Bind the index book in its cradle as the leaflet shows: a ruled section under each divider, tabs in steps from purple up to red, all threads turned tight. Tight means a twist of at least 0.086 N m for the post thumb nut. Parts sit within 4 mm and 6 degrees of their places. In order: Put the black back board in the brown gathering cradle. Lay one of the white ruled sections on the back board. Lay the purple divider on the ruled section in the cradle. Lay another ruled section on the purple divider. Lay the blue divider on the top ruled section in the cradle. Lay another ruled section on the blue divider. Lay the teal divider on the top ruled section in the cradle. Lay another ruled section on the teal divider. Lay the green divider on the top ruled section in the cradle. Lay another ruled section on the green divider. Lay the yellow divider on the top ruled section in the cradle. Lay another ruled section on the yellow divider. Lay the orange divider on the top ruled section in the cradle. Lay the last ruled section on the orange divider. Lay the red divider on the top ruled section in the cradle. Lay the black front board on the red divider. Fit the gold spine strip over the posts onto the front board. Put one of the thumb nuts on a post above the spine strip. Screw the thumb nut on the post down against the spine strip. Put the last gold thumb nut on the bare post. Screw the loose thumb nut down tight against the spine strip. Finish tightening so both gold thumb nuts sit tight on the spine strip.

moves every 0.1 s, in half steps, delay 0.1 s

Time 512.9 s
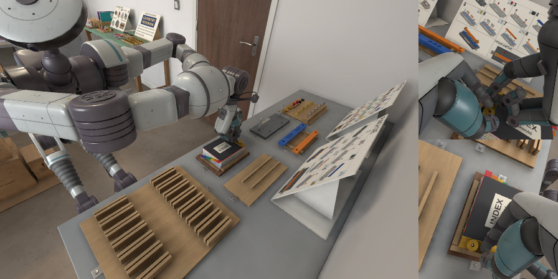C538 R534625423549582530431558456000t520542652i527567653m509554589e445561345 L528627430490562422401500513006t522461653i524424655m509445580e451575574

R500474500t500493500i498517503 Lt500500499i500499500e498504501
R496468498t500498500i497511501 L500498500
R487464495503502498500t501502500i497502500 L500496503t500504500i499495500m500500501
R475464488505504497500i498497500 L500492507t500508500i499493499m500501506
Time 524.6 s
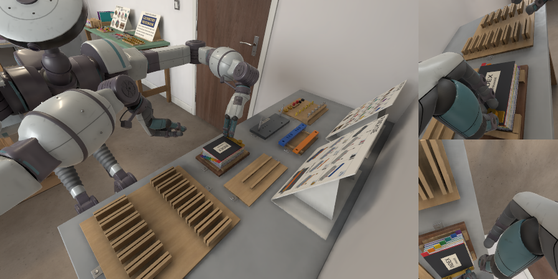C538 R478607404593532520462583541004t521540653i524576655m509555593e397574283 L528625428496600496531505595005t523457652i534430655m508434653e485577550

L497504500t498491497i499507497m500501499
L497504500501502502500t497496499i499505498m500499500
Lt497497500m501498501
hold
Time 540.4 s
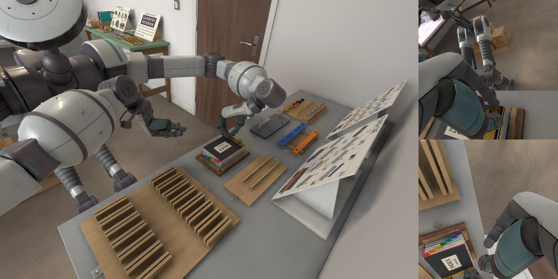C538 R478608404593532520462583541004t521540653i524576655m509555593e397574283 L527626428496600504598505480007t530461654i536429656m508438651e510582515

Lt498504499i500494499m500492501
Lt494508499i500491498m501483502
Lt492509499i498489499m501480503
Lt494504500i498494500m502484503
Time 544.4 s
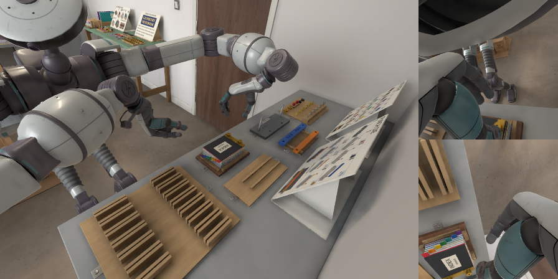C538 R478608404593532520462583541021t521529653i522586655m509555593e397573283 L533603434496600504598505481049t521477653i533407654m509407654e507554516

done
